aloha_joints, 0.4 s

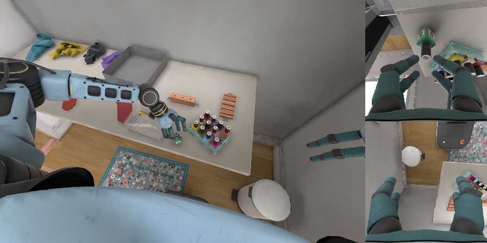R joints 134 96 -116 135 -81 107 131, 315 -367 292, 0 0 -100, 0 100 0, 112, tips 19 -66 131, 19 66 131, -19 66 131, -19 -66 131. L joints 85 52 -115 111 105 -44 -147, 385 78 93, -11 -49 -86, 98 -22 0, 25, tips 19 21 131, 19 -21 131, -19 -21 131, -19 21 130. Torso joints 773. Base. Camera 119 -12 641, 51 14 -85, 23 -97 -2
[1.487, 0.906, -2.000, 1.931, 1.831, -0.760, -2.572, 0.23, 0.019, 0.021, 0.131, 0.019, -0.021, 0.131, -0.019, -0.021, 0.131, -0.019, 0.021, 0.130, 2.340, 1.681, -2.021, 2.353, -1.411, 1.861, 2.281, 1.00, 0.019, -0.066, 0.131, 0.019, 0.066, 0.131, -0.019, 0.066, 0.131, -0.019, -0.066, 0.131, 0.773, 0.000, 0.000, 0.000]

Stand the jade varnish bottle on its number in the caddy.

[1.462, 0.891, -2.001, 1.908, 1.823, -0.745, -2.585, 0.14, 0.019, 0.017, 0.131, 0.019, -0.015, 0.131, -0.019, -0.016, 0.130, -0.019, 0.017, 0.131, 2.340, 1.681, -2.021, 2.353, -1.411, 1.861, 2.281, 1.00, 0.019, -0.066, 0.131, 0.019, 0.066, 0.131, -0.019, 0.066, 0.131, -0.019, -0.066, 0.131, 0.773, 0.000, 0.000, 0.000]
